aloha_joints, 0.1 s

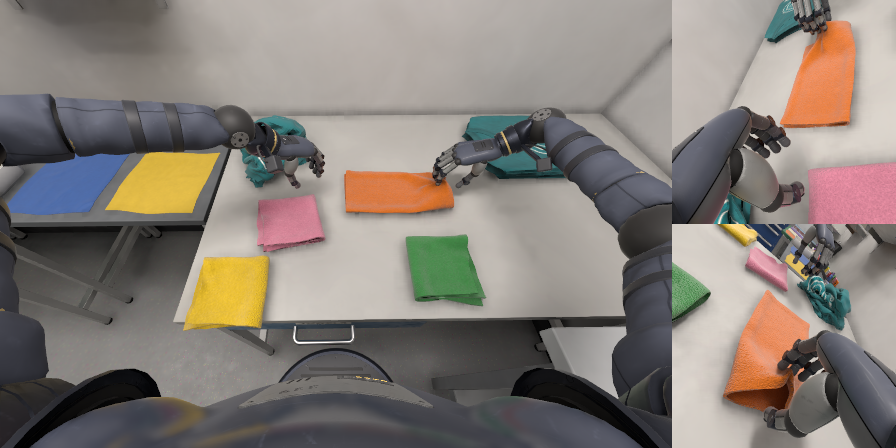R joints 66 47 -68 53 124 -81 -90, 593 -312 878, 1 21 -98, 6 98 21, 47, tips 15 16 124, 21 77 126, 4 78 125, -13 78 122, -28 80 109. L joints 100 39 -115 100 89 -28 8, 566 72 923, 5 -8 -100, -59 80 -10, 45, tips 15 -17 125, 21 -77 126, 4 -77 125, -13 -77 122, -28 -79 110. Torso joints 672. Base. Head 0 56. Camera 121 0 1372, 56 0 -83, 0 -100 0
[1.746, 0.678, -2.015, 1.740, 1.554, -0.480, 0.148, 0.47, 0.015, -0.017, 0.125, 0.021, -0.077, 0.126, 0.004, -0.077, 0.125, -0.013, -0.077, 0.122, -0.028, -0.079, 0.110, 1.158, 0.825, -1.182, 0.928, 2.167, -1.408, -1.571, 0.49, 0.015, 0.016, 0.124, 0.021, 0.077, 0.126, 0.004, 0.078, 0.125, -0.013, 0.078, 0.122, -0.028, 0.080, 0.109, 0.672, 0.000, 0.000, 0.000, -0.001, 0.976]

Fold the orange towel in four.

[1.640, 0.596, -1.910, 1.612, 1.755, -0.500, -0.182, 0.47, 0.015, -0.017, 0.125, 0.021, -0.077, 0.126, 0.004, -0.077, 0.125, -0.013, -0.078, 0.122, -0.028, -0.080, 0.109, 1.157, 0.824, -1.182, 0.925, 2.168, -1.409, -1.572, 0.49, 0.015, 0.016, 0.124, 0.021, 0.075, 0.125, 0.004, 0.080, 0.125, -0.013, 0.078, 0.122, -0.028, 0.080, 0.109, 0.672, 0.000, 0.000, 0.000, -0.001, 0.976]
